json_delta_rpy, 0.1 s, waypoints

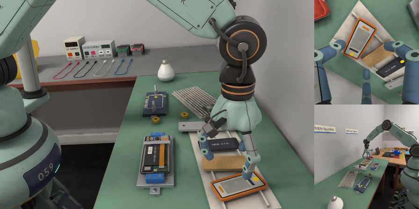R 568 -7 80, 0 1 -100, -48 88 1, 81, tips 0 -53 147, 40 23 146, -40 23 146. Base. Camera 531 -441 430, -24 86 -45, 97 23 -8

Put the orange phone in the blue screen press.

{"arm": {"position": {"x": 0.7, "y": 0.4, "z": -5.5}, "rotation": {"roll": 0.0, "pitch": -0.3, "yaw": 0.1}, "grip": 0.50, "thumb": {"thumb_x": 0.0, "thumb_y": 6.3, "thumb_z": 0.0}, "index": {"index_x": 0.7, "index_y": 0.1, "index_z": -0.3}, "middle": {"middle_x": -0.7, "middle_y": 0.1, "middle_z": -0.3}}, "base": {"forward": 0.5, "left": 0.2, "turn_left": 0.0}}
